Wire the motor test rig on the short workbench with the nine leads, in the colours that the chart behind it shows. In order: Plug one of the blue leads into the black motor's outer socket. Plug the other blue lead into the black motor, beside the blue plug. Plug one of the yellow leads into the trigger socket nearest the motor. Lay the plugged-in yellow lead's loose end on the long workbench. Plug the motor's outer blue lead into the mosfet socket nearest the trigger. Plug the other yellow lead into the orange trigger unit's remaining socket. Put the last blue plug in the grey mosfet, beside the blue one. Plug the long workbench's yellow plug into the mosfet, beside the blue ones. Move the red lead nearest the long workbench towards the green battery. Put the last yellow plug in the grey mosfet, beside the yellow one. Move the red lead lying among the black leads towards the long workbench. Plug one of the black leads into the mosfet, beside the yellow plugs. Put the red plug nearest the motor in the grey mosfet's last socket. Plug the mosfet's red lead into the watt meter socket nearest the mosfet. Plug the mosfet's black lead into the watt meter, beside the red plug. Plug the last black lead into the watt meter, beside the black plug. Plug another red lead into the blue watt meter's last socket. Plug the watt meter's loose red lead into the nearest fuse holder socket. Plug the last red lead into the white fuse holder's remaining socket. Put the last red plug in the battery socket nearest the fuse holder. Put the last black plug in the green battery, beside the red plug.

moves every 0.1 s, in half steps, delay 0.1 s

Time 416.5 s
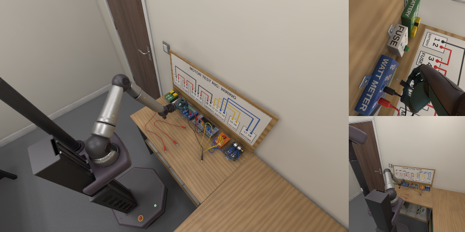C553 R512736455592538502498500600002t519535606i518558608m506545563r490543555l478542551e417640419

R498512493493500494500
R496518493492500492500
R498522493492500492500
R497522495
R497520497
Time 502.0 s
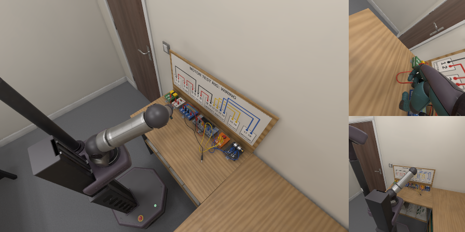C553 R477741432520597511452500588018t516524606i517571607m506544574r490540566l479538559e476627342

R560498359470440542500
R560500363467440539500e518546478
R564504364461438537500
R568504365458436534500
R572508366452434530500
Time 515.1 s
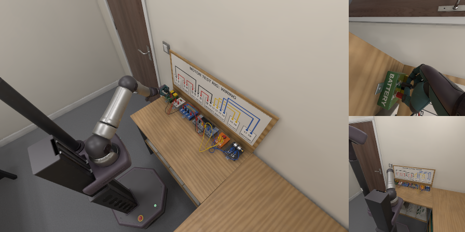C553 R473746499580560499498504600000t516536605i518557608m506545563r490543556l478542551e428642417

R497526487
R497530487
R496530484
R494526484
hold
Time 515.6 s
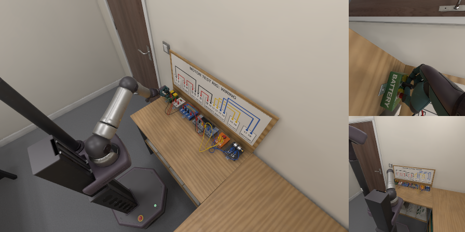C553 R473747498581559499499503600000t516537604i518558608m506545563r490543556l478542551e428643417

hold
hold
R497510489
R500498494
R501492496
R501492496
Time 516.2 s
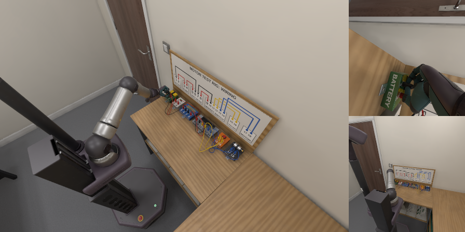C553 R473747498580560499499504600000t516537605i518558608m506545563r490543556l478542551e428642417

R501492496
hold
hold
Rt503520488
Rt502512497i503487494m500500502r500499502l501499501
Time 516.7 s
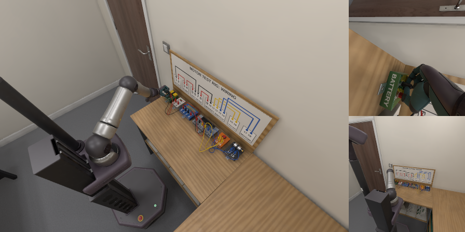C553 R473747498580560499498505600000t517537605i518558608m506545563r490543556l478542551e427642417

Rt498492509i499508507m500499507r500496504l501498505
Rt498477512i496522508m500499507r500498508
Rt497472510i495527507m500500506r500499507
Rt497477505i495523504m500500506r500500505l500500502
Rt497477502l500500502
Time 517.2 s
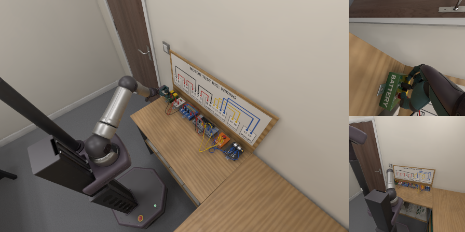C553 R472747498580560499498505600031t516514617i517576617m506544572r490540565l478540556e427642417

Rt496490500i497514501r500500502
Rt498499500i497515501r500500501l500500502
R506494502t499504500i497516501
R498490501t502504500i497517501
R484478498i497519500l501499501
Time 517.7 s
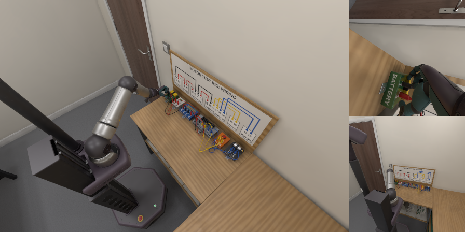C553 R472747497580560499497505600039t513507617i516579618m506544574r490540566l478540559e427641417

R466464495i497519500
R452442485i498517499e483446487
R440430471502502501500i500504500
R428418460i502491500
R422412452i502489500
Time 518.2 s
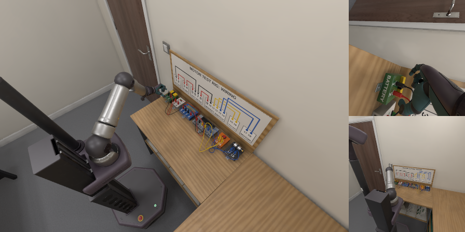C553 R463736495580560499498504600046t515508617i514595618m506544574r490540566l479539560e424630414

R416412450502502501500i501491500
R414416450
R412424451502502499500
R413434455502500499500
R424452467504500499500
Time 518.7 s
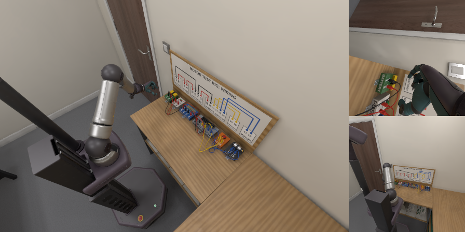C553 R446721485580560500498502600041t515508617i515586618m506544574r490540566l479539560e415614407

R439470479
R463488492
R482498499502500501500
hold
R500502500
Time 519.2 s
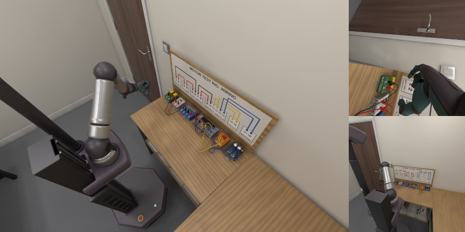C553 R438717484580560501498500600041t515508617i515586618m506544574r490540566l479539560e412611405

R500500500
hold
hold
hold
hold
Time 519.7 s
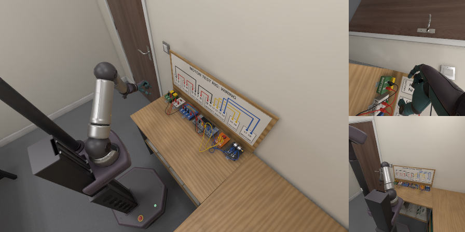C553 R438718484580560501498500600041t515508617i515586618m506544574r490540566l479539560e412612406

hold
hold
hold
hold
hold
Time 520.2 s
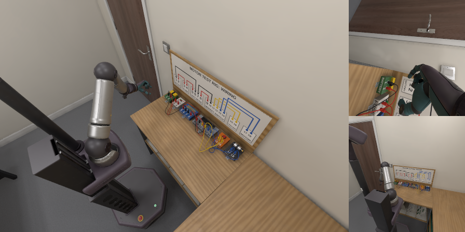C553 R438718484580560501498500600041t515508617i515586618m506544574r490540566l479539560e412612406

done
